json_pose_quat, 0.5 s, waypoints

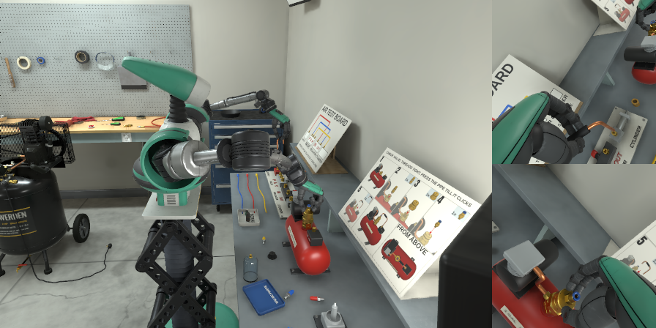R 483 -90 225, -1 -1 -100, 96 27 -2, 23, tips 15 27 124, 24 65 126, 6 66 125, -10 41 66, -21 39 60. L 442 350 372, 1 0 -100, -87 50 -1, 8, tips 15 -35 124, 24 -58 125, 6 -58 125, -10 -43 56, -22 -42 51. Base. Camera 184 -1119 818, 6 93 -37, 100 -6 0
{"right": {"position": [0.483, -0.090, 0.225], "rotation": [0.002, -0.602, -0.798, 0.010], "gripper": 0.023, "thumb": [0.015, 0.027, 0.124], "index": [0.024, 0.065, 0.126], "middle": [0.006, 0.066, 0.125], "ring": [-0.010, 0.041, 0.066], "little": [-0.021, 0.039, 0.060]}, "left": {"position": [0.442, 0.350, 0.372], "rotation": [0.003, -0.499, 0.866, -0.002], "gripper": 0.008, "thumb": [0.015, -0.035, 0.124], "index": [0.024, -0.058, 0.125], "middle": [0.006, -0.058, 0.125], "ring": [-0.010, -0.043, 0.056], "little": [-0.022, -0.042, 0.051]}, "base": [0.000, 0.000, 0.000]}

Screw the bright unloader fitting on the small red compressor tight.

{"right": {"position": [0.486, -0.089, 0.227], "rotation": [0.003, -0.369, -0.930, 0.003], "gripper": 0.000, "thumb": [0.015, 0.032, 0.124], "index": [0.024, 0.053, 0.126], "middle": [0.006, 0.055, 0.126]}, "left": {"position": [0.443, 0.351, 0.372], "gripper": 0.000, "thumb": [0.016, -0.047, 0.120], "index": [0.022, -0.052, 0.123], "middle": [0.006, -0.053, 0.123]}}
